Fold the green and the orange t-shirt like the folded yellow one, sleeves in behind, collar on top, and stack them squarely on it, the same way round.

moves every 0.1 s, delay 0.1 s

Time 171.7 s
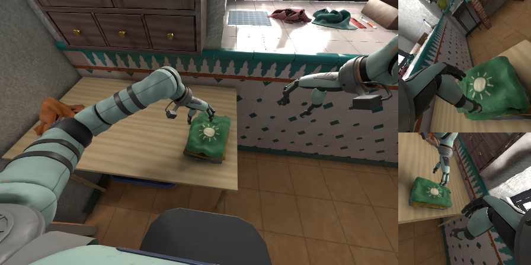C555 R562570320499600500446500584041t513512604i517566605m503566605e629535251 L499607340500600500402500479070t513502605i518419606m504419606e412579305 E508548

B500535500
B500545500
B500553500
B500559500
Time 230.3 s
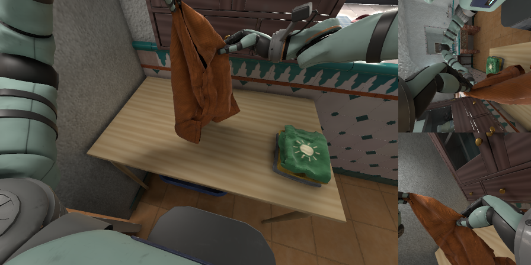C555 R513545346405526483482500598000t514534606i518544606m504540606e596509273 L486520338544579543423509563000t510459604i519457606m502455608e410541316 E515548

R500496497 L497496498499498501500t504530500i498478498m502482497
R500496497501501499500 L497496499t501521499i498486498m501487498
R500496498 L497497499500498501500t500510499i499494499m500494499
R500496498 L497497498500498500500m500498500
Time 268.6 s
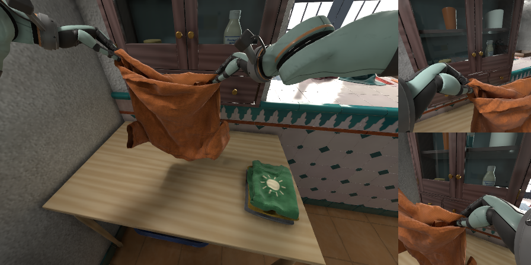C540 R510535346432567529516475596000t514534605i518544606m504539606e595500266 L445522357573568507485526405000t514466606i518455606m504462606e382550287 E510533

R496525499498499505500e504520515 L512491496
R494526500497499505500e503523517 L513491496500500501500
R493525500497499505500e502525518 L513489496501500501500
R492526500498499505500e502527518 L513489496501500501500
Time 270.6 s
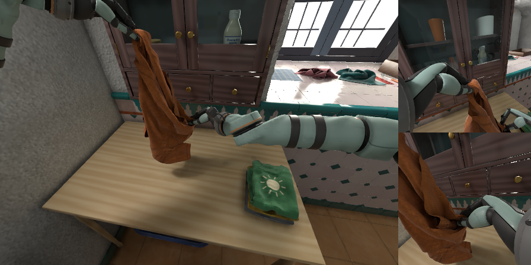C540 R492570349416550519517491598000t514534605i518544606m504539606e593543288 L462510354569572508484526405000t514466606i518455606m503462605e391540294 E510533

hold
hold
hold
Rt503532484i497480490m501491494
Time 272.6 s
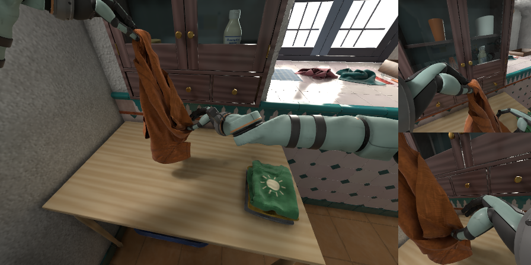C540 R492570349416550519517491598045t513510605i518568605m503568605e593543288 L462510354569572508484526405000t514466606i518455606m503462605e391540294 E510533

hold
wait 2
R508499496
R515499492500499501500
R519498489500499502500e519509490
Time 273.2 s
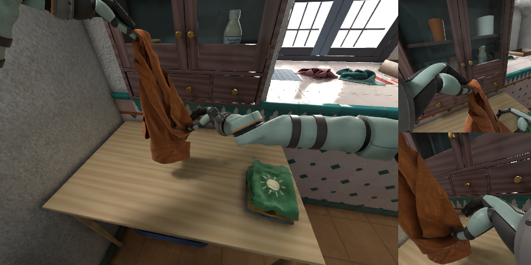C540 R493570349416550519517491598045t513510605i518568605m503568605e594543288 L462510354569572508484526405000t514466606i518455606m503462605e391540294 E510533

R522498488e521513488
R523499489500500501500e521510487 L502498498
R521499489500500501500e518504487
R519499490501500501500e517502487
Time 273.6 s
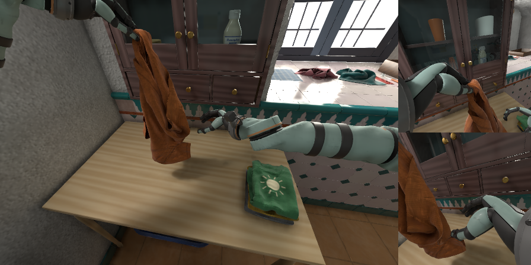C540 R502570344414548518516491598045t513510605i518568605m503568605e603547283 L462510354569572508484526405000t514466606i518455606m503462605e391540295 E510533

R516498491501500501500e515500488 L500498498
R510499494500500501500
hold
hold
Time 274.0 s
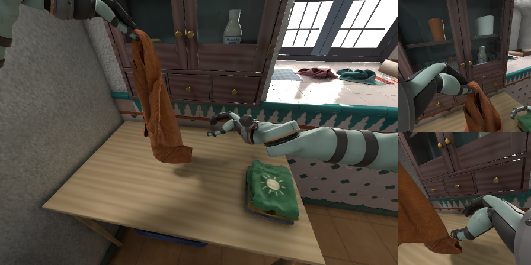C540 R509570341414547519517491598045t513510605i518568605m503568605e609548278 L462510354569572508484526405000t514466606i518455606m503462605e391540295 E510533

hold
hold
hold
R500498499
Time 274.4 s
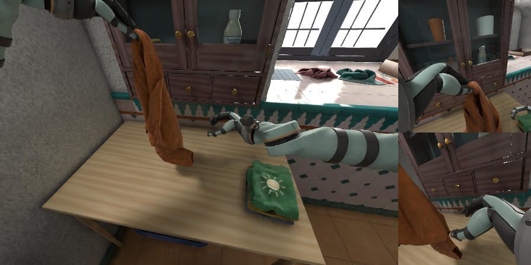C540 R509570341414547519517491598045t513510605i518568605m503568605e609548278 L462510354569572508484526405000t514466606i518455606m503462605e391540294 E510533

hold
hold
hold
hold
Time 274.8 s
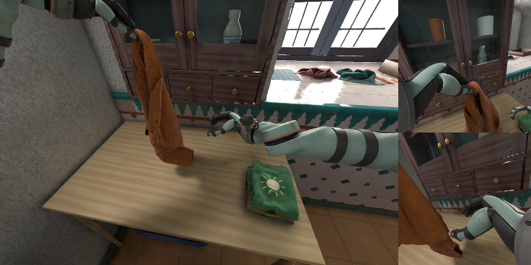C540 R509570341414547519517491598045t513510605i518568605m503568605e609547278 L462510354569572508484526405000t514466606i518455606m503462605e391540295 E510533

hold
hold
hold
hold
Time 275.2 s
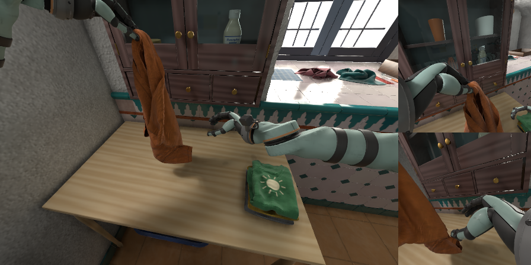C540 R509570341414547519517491598045t513510605i518568605m503568605e609548278 L462510354569572508484526405000t514466606i518455606m503462605e391540295 E510533

hold
hold
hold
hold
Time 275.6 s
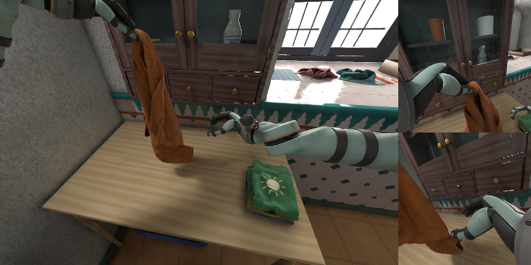C540 R509570341414547519517491598045t513510605i518568605m503568605e609548278 L462510354569572508484526405000t514466606i518455606m503462605e391540295 E510533

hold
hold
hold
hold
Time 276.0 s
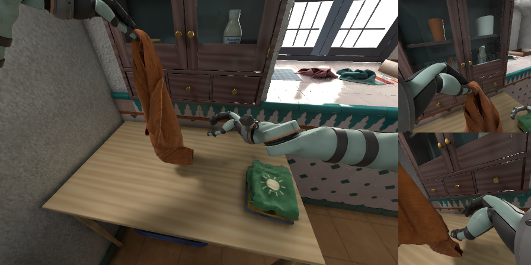C540 R509570341414547519517491598045t513510605i518568605m503568605e609548278 L462510354569572508484526405000t514466606i518455606m503462605e391540295 E510533

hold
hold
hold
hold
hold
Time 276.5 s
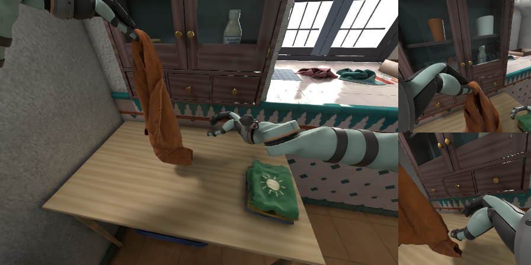C540 R509570341414547519517491598045t513510605i518568605m503568605e609548278 L462510354569572508484526405000t514466606i518455606m503462605e391540295 E510533

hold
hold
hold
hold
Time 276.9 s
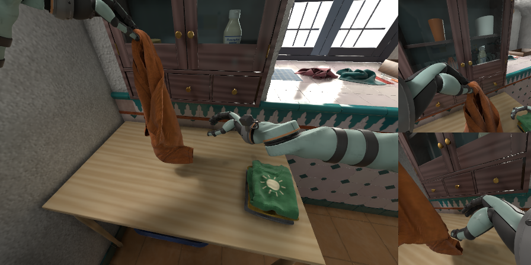C540 R509570341414547519517491598045t513510605i518568605m503568605e609548278 L462510354569572508484526405000t514466606i518455606m503462605e391540295 E510533

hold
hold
R501497497500498497500 L501498499501499499500
R501495495501496494500 L502498499502497499500
R501495495502496492500 L502498499502496499500
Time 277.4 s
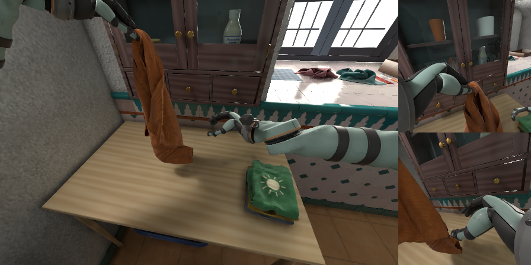C540 R509570341415550517514491599045t513510605i518568605m503568605e609546278 L462510354570571510486527405000t514466606i518455606m503462605e390540294 E510533

R502494495501496491500 L503499498502496498500
R502494494501495491500 L503499499502495498500
R501494494501494491500 L502498499502495498500
R501494494501494490500 L502498500502495498500
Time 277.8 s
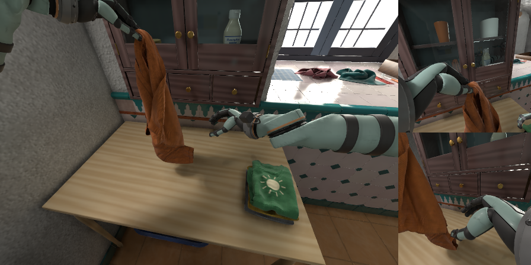C540 R509568339421560512506487599045t513510605i518568605m503568605e608537277 L463510355571569517493530405000t514466606i518455606m503462605e390540294 E510533

R501494494502495489500 L503499500503494498500
R500494494502495489500 L503499499503494498500
R500493494501494489500 L503498499503494498500
R499493494501493488500e486467495 L503498500502494498500
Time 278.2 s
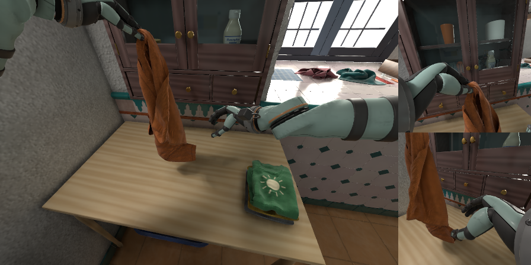C540 R509567337431572508495485599045t513510605i518568605m503568605e605526275 L464510355571566525503534406000t514466606i518455606m503462605e388541292 E510533

R499494494502493488500e485469495 L503499500502493498500
R500493494502494488500e485473495 L504499499503493498500e502503503
R500494494502494487500 L504499499503493498500
R499494494502493487500 L504499500503493498500
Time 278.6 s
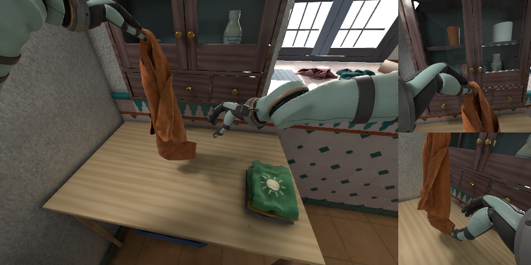C540 R510565335444583503482484597045t513510605i518568605m503568605e600513273 L465510356570562535513537408000t514465606i518455606m503462605e389541293 E510533

R498494494502493487500 L504498500503493498500
R498495494501493486500 L504498500503493498500
R498495494501493486500 L504499499503493497500
R499495494502492487500 L503499499504493497500
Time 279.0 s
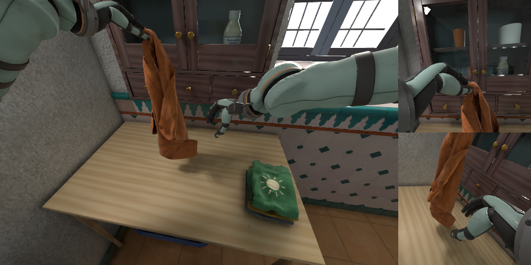C540 R509563333462593500469487594045t513510605i518568605m503568605e593505271 L466510358567559545524540412000t514465605i518455606m503462605e389541293 E510533

R499496495503492487500 L504498500504493498500
R499496496504493487500 L505498500503493498500
R498496495505493487500 L505499500503493497500
R498496495507493488500 L504499500503493498500
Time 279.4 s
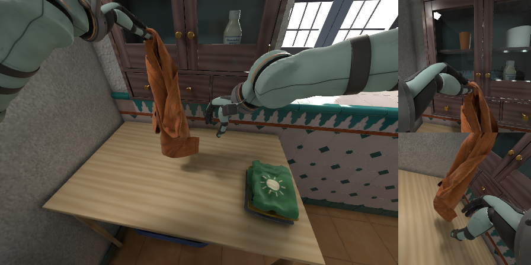C540 R509562331481598502456490589045t513510605i518568605m503568605e589502271 L467510358564553555535543417000t514465605i518455606m503462605e391541295 E510533

R497497495508493489500 L504499500503492498500
R496497495509493490500 L504499499503492497500
R496497495509493490500 L504499499503493498500
R496497496509493489500 L504498500503493498500
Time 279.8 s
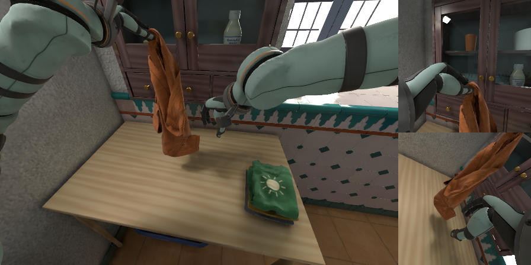C540 R508562330497599513445487583045t513510605i518568605m503568605e585499271 L469510359559548564546545424000t514465605i518455606m503462605e393542297 E510533

R496498496509493489500e488493498 L505498500503493498500
R495497496508492490500e488493498 L505499500503493497500
R494498496508493490500 L504499500503493497500
R494497496508493490500 L504498500504493498500
